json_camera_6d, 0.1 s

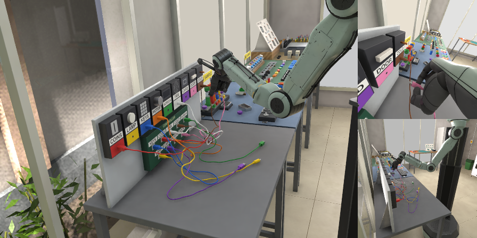R 167 -116 1617, -26 82 52, 48 -36 80, 1, tips 23 41 128, 25 68 130, 8 54 75, -13 52 68. Base. Camera 1550, -8 -93 -36
{"arm": {"position": [0.167, -0.116, 1.617], "rotation": [-0.837, -0.456, 0.301, 0.482, -0.357, 0.800], "gripper": 0.001, "thumb": [0.023, 0.041, 0.128], "index": [0.025, 0.068, 0.130], "middle": [0.008, 0.054, 0.075], "ring": [-0.013, 0.052, 0.068]}, "base": [0.000, 0.000, 0.000]}

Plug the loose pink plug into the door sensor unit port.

{"arm": {"position": [0.132, -0.126, 1.638], "rotation": [-0.870, -0.419, 0.258, 0.420, -0.360, 0.833], "gripper": 0.000, "thumb": [0.026, 0.057, 0.120], "index": [0.028, 0.053, 0.121], "middle": [0.008, 0.055, 0.075], "ring": [-0.013, 0.052, 0.068]}, "base": [0.000, 0.000, 0.000]}
